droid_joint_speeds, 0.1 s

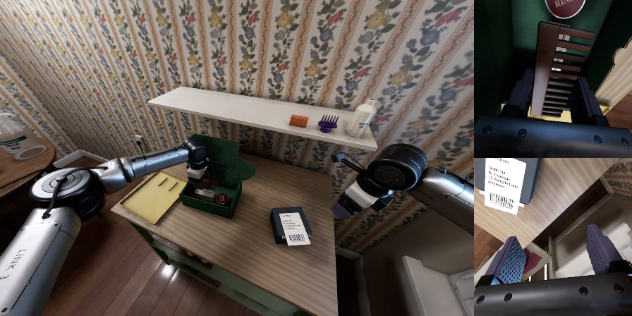R joints 94 44 -82 98 89 -92 5, 569 -219 244, 15 5 -99, 74 -66 8, 80. L joints 91 38 -101 72 93 -81 -58, 640 283 110, 0 1 -100, -100 4 0, 47. Torso joints 356. Base. Camera 242 21 634, 73 19 -65, 26 -97 0

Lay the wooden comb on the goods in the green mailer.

[0.00, 0.00, 0.00, 0.00, 0.00, 0.00, 0.00, 0.15, -0.01, -0.02, 0.01, 0.00, -0.01, 0.00, 0.02, 0.56, 0.000, 0.000, 0.000, 0.00]
